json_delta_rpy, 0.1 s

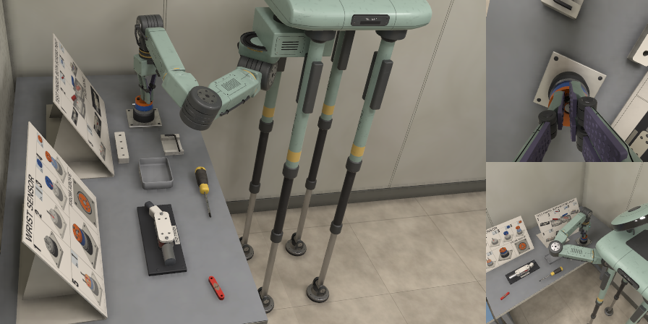R 563 -76 101, 0 0 -100, 92 39 0, 5. Base. Camera 815 1570 1075, -28 -76 -59, -96 27 11

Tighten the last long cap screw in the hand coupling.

{"arm": {"position": {"x": 0.3, "y": 0.2, "z": 4.5}, "rotation": {"roll": 0.2, "pitch": 0.0, "yaw": 0.3}, "grip": 0.10}}
